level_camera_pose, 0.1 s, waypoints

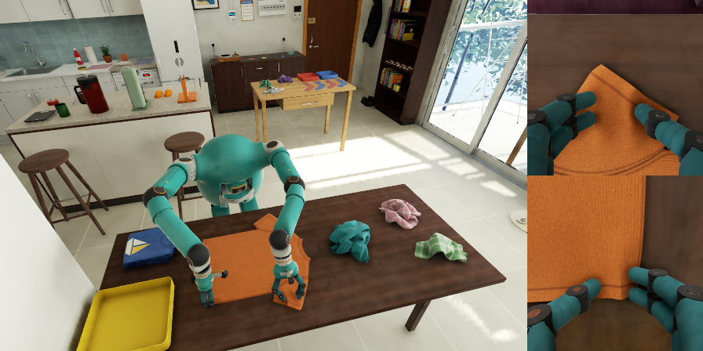R -247 942 564, -1 100 -1, 20 0 -98, 27, tips 0 -23 145, 12 21 146, -12 21 146. L 58 940 556, 15 93 -33, -98 9 -20, 39, tips 0 29 145, 12 -27 146, -12 -27 146. Base. Camera 959, -3 58 82, 100 5 0
R438735391499600499520500402027t500500500i500500500m500500500 L514735389515593467402509480039t500500500i500500500m500500500 B500500500

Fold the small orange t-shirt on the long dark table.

R438736392499600499521499402016t500506500i500494500m500494500 L515736389515593467402508479030t500496500i500504500m500504499
